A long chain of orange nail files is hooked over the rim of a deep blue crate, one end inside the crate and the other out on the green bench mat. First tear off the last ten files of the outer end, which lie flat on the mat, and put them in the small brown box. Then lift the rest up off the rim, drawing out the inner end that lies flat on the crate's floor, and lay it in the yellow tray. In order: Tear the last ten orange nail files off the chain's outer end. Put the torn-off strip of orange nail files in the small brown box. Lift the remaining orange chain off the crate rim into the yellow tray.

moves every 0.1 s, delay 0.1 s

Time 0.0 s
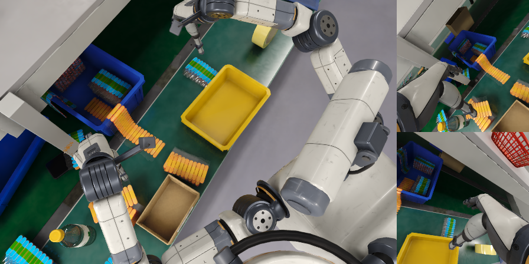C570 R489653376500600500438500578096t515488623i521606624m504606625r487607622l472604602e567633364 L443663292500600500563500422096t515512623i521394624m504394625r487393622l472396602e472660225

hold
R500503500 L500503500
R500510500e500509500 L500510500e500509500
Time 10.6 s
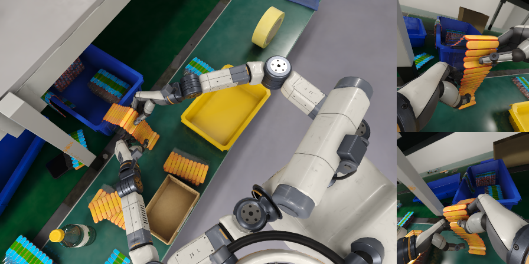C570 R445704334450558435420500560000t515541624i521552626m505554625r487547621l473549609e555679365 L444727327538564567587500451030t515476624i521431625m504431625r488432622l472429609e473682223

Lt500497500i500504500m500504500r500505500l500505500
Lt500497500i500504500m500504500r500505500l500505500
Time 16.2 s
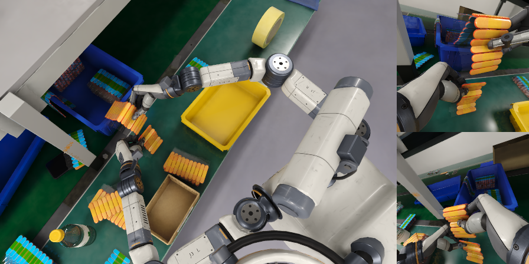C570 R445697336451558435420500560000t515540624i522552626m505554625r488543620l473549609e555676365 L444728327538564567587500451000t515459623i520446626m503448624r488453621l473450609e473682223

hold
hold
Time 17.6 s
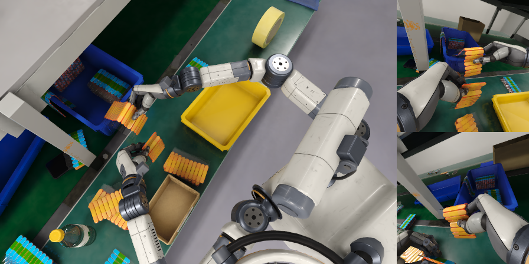C570 R445697336451558435420500560000t515540624i522551626m505554625r488543620l473549609e555677365 L454702311538564567587500451000t515459623i519446626m503448624r488453621l473450609e488682207

Rt505527487m500491495 L520476466496501502500
L523488461495501503500e530511483
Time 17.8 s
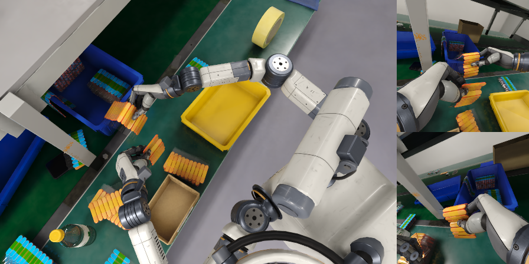C570 R445697336451557435420500560000t515540624i522551626m505554625r488543620l473549609e555677365 L457693305537566566587501451000t515459623i520447626m504448624r488453621l473450609e491683204

L525497458494501503500i498519491e535515483
L525501457493502503500e538514484
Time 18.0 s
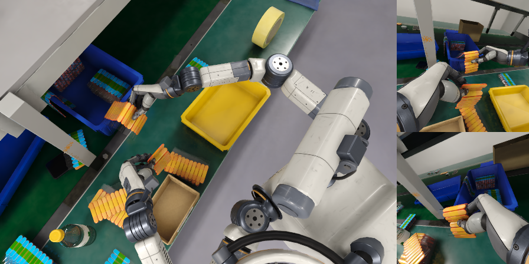C570 R445697336451557435420500560000t515540624i522551626m504554625r488543620l473549609e555677365 L462691297536569563587501450000t515460623i522448625m505447624r487452622l473450609e498685200

L524503458493502503500e538515487
L523503461494502503500
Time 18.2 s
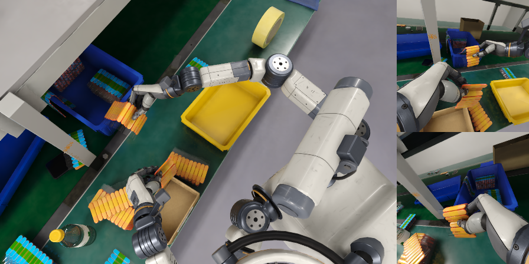C570 R445697336451558435420500560000t515540624i522551626m504554625r488543620l473549609e555677365 L468691287534573560586500450000t515460623i522448625m505447624r487452622l473450609e506688196

L520503467495501503500
L515502475496501502500
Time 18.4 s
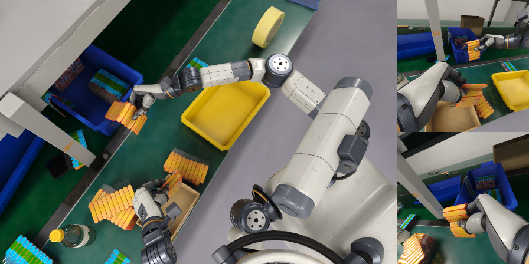C570 R445697336451558435420500560000t515540624i522551626m504554625r488543620l473549609e555677365 L473691278533576556586500449000t515460623i522448625m505447624r487452622l473450609e514692194

L508501486
L502500495499501500500
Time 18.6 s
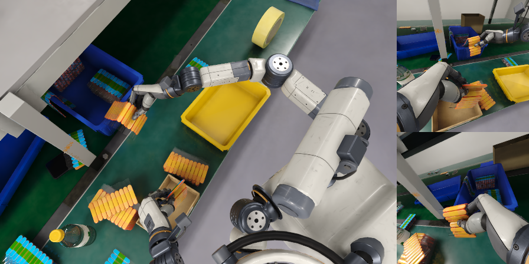C570 R445697336451557435420500560000t515540624i522551626m504554625r488543620l473549609e555677365 L477692273532578554586500449000t515460623i522448625m505447624r487452622l473450609e520694194

L500500500
hold
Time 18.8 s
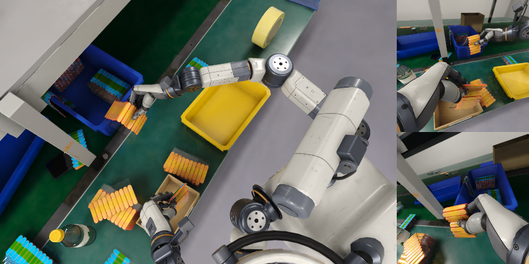C570 R445697336451558435420500560000t515540624i522551626m504554625r488543620l473549609e555677365 L477692271532579553586500448000t515460623i522448625m505447624r487452622l473450609e521694194

hold
hold
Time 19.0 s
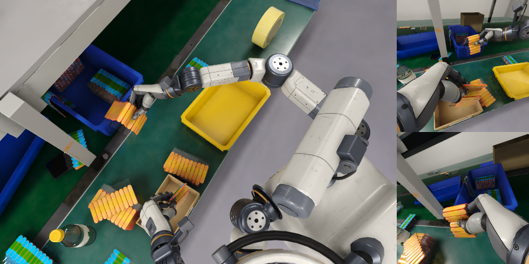C570 R445697336451558435420500560000t515540624i522551626m504554625r488543620l473549609e555677365 L477692271532579553586500448000t515460623i522448625m505447624r487452622l473450609e521694194

hold
hold
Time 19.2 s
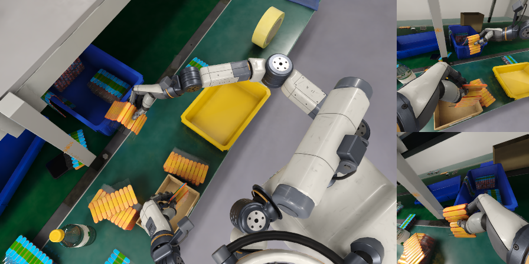C570 R445697336451558435420500560000t515540624i522551626m504554625r488543620l473549609e555677365 L477692271532579553586500448000t515460623i522448625m505447624r487452622l473450609e521694194

L499509500499500499500
L499518500497500497500
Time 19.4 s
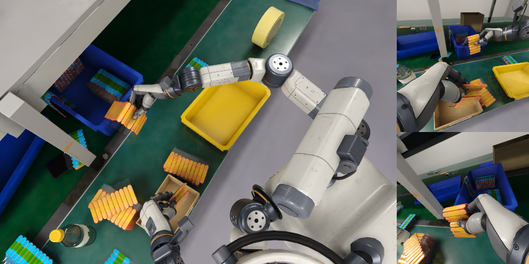C570 R445697336451558435420500560000t515540624i522551626m504554625r488543620l473549609e555677365 L477692271532579553586500448000t515460623i522448625m505447624r487452622l473450609e521694194

L499527501496500495500
L498534501495500494500e503502500
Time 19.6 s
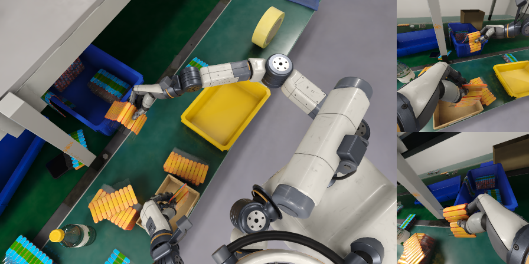C570 R445697336451558435420500560000t515540624i522551626m504554625r488543620l473549609e555677365 L477696271534579551585497448000t515460623i522448625m505447624r487452622l473450609e522694194

L498537501495500493500
L497539502495500493500
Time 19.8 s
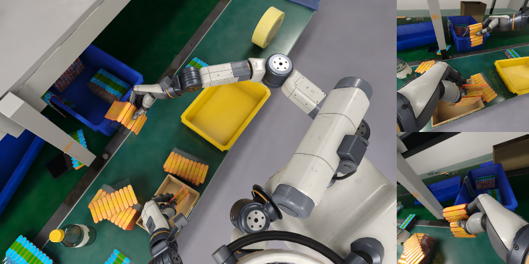C570 R445697336451558435420500560000t515540624i522551626m504554625r488543620l473549609e555677365 L477703272538579548585491448000t515460623i522448625m505447624r487452622l473450609e523694194

L496539502496500495500
L496539502497500497500e501503500
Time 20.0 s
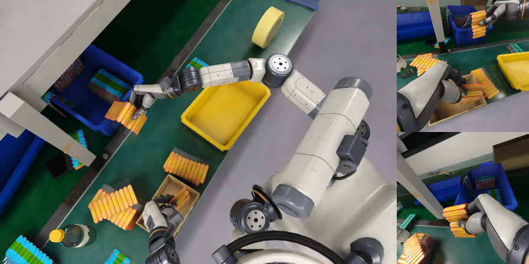C570 R445697336451558435420500560000t515540624i522551626m504554625r488543620l473549609e555677365 L477710272541578546585486448000t515460623i522448625m505447624r487452622l473450609e523694193

L497537502t502477489i497519490m499509495e502505501
L498534501e504506501
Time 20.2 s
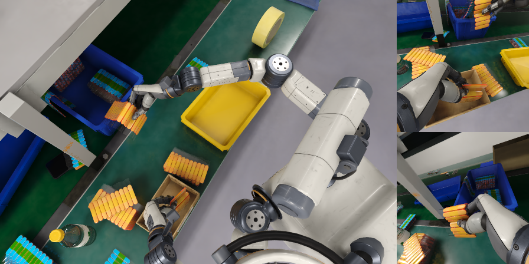C570 R445697336451558435420500560000t515540624i522551626m504554625r488543620l473549609e555677365 L476721272545578544584481449000t515460623i522448625m505447624r487452622l473450609e523694193

L499528500
Rt506527488i497480491 L500520500e503497499
